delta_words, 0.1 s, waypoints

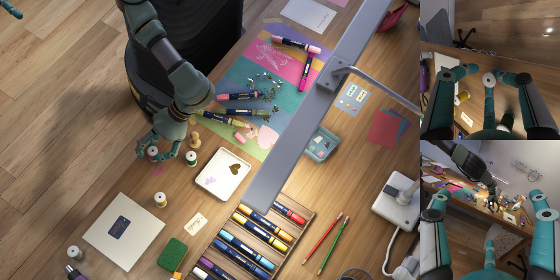R -478 956 918, 88 7 -47, -47 9 -88, 142, tips 0 -82 147, 71 41 147, -71 41 147. L -155 1212 587, -50 82 -28, -7 28 96, 27, tips 0 14 146, 28 -16 147, -15 -11 144. Camera 1251, 0 89 45, 100 0 0

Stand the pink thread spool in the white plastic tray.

R right 0 tipaway 0 L right 1 up 1 close 14t500491498i500500500m504505498
